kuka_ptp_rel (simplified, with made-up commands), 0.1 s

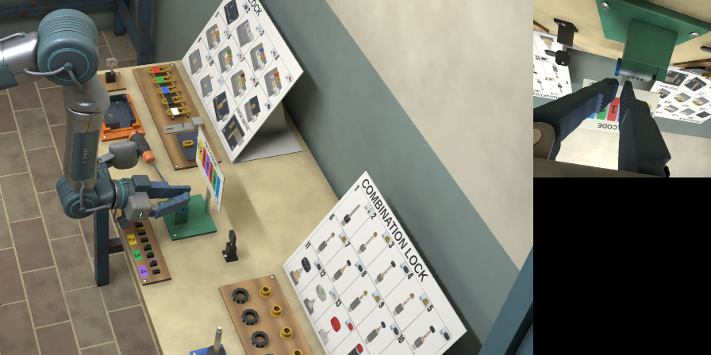R joints 5 62 123 -13 -79 3, 654 1 96, 95 14 -27, -13 99 6, 8. Torso joints 312. Camera 309 -1339 1515, 27 67 -69, 96 -25 12

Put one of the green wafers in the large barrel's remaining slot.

PTP_REL {A1 1.93, A2 0.22, A3 1.46, A4 -1.64, A5 -1.58, A6 -1.13}
GRIP(11.0)
